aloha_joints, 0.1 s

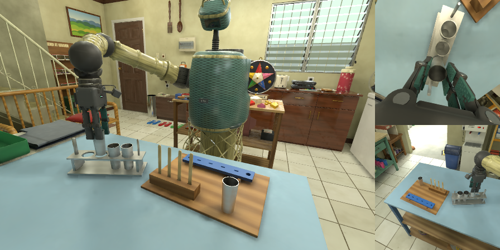R joints 114 29 65 86 -68 -80 -68, 838 -106 145, 0 0 -100, 89 46 1, 35. Torso joints 519. Camera 1193 415 363, -84 -44 -32, -47 88 1
[1.993, 0.513, 1.139, 1.496, -1.185, -1.393, -1.179, 0.31, 0.519]

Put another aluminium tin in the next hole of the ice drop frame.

[1.975, 0.513, 1.119, 1.507, -1.198, -1.357, -1.173, 0.28, 0.518]
